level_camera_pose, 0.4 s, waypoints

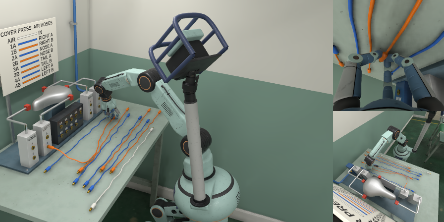R -242 906 1694, 20 92 33, -91 5 40, 6, tips 0 -24 145, 2 0 144, -7 1 147. Base. Camera 919, 4 44 90, 100 -10 0
R439727673520592533409505540006t500500500i500500500m500500500 B500500500

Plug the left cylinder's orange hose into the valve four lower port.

R439722673519593532409505540024t500522489i474486476m533484472 B501500500
